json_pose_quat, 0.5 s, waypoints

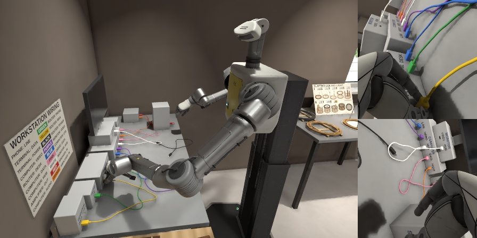R 363 -497 142, 26 -46 -85, 87 50 0, 19, tips 15 26 134, 16 76 135, 7 47 80, -11 44 71. L 756 91 38, 55 1 -83, -14 99 -7, 4, tips 16 -36 133, 17 -64 135, 7 -48 67, -12 -46 60. Base. Camera 403 925 776, -2 -91 -42, -100 2 1
{"right": {"position": [0.363, -0.497, 0.142], "rotation": [0.240, 0.479, 0.832, -0.140], "gripper": 0.019, "thumb": [0.015, 0.026, 0.134], "index": [0.016, 0.076, 0.135], "middle": [0.007, 0.047, 0.080], "ring": [-0.011, 0.044, 0.071]}, "left": {"position": [0.756, 0.091, 0.038], "rotation": [0.287, -0.078, 0.955, -0.016], "gripper": 0.004, "thumb": [0.016, -0.036, 0.133], "index": [0.017, -0.064, 0.135], "middle": [0.007, -0.048, 0.067], "ring": [-0.012, -0.046, 0.060]}, "base": [0.000, 0.000, 0.000]}

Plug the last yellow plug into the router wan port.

{"right": {"position": [0.362, -0.497, 0.142], "gripper": 0.017, "thumb": [0.014, 0.027, 0.134], "index": [0.016, 0.075, 0.135]}, "left": {"position": [0.755, 0.091, 0.038], "rotation": [0.287, -0.079, 0.955, -0.016], "gripper": 0.005, "thumb": [0.016, -0.035, 0.134], "index": [0.017, -0.065, 0.135]}, "base": [0.000, -0.001, 0.000]}
